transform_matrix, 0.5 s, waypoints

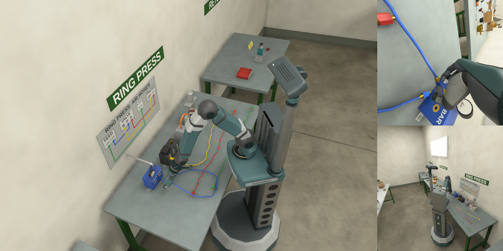R 537 0 63, 28 -54 -80, 56 76 -32, 4, tips 18 33 106, 18 59 107, 7 45 61. Base. Camera 477 1004 1473, -8 -71 -70, -98 17 -7
matrix: -0.779 0.563 0.276 0.537 0.360 0.762 -0.538 0.000 -0.514 -0.320 -0.796 0.063; gripper: 0.004; thumb: 0.018 0.033 0.106; index: 0.018 0.059 0.107; middle: 0.007 0.045 0.061
base: 0.000 0.000 0.000

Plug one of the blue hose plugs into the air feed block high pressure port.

matrix: -0.791 0.554 0.258 0.509 0.346 0.754 -0.559 -0.021 -0.504 -0.353 -0.788 0.048; gripper: 0.000; thumb: 0.018 0.043 0.102; index: 0.021 0.046 0.098; middle: 0.007 0.045 0.062
